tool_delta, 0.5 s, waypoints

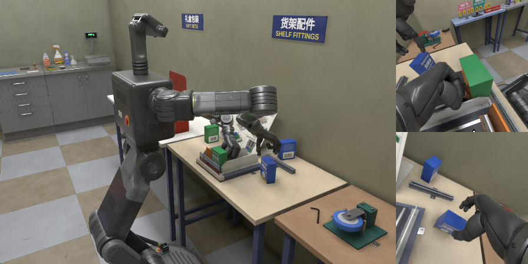R 318 640 1322, 7 100 1, 98 -7 18, 62, tips 15 8 124, 24 85 126, 7 85 126, -10 40 66, -22 39 59. L 125 719 1395, -32 90 -29, -52 9 85, 0, tips 21 -44 81, 17 -47 124, 6 -44 74, -10 -40 66, -22 -39 60. Base. Camera 786, -1 37 93, 100 2 0

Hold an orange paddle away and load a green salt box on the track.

R494513505500500501501t500500500i500500500m500500500r500500500l500500499 L505501511499499499500t500500499i495481503r500500500l500500500 B500500500
